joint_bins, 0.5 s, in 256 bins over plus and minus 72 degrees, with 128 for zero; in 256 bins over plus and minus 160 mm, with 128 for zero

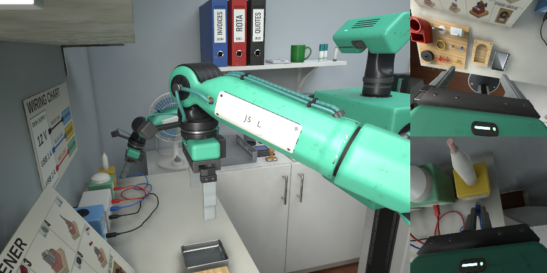R joints 93 47 -102 67 86 -57 23, 806 -428 47, 44 1 -90, -1 -100 -2, 11. L joints 104 38 -82 89 101 -106 53, 622 212 257, 0 0 -100, 0 -100 0, 110. Torso joints 599. Base. Camera 720 683 523, -21 -93 -29, -97 23 -3

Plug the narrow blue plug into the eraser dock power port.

127 125 129 123 129 128 126 0 128 128 128 128 128 128 128 255 128 128 128 128
